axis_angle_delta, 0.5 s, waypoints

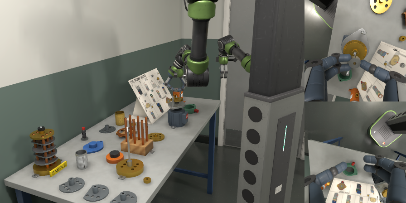R 437 -315 250, 0 0 -100, -77 64 0, 34, tips 0 -26 129, 12 25 130, -12 25 131. L 495 11 208, -2 -2 -100, 71 71 -3, 16, tips 0 18 129, 12 -17 131, -12 -15 131. Base. Camera -717 1000 646, 79 -53 -30, -57 -82 -3

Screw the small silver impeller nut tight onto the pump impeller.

right position: 0.0 0.1 0.0; gripper: 3.4; thumb: 0.0 0.0 0.0; index: 0.0 0.0 0.0; middle: 0.0 0.0 0.0
left position: 0.0 0.0 -3.2; rotation: -0.22 -0.98 -0.01 1.2; gripper: 0.2; thumb: 0.0 -0.3 -0.1; index: 0.0 0.5 -0.2; middle: 0.0 0.2 0.0
base: 0.0 0.0 0.0
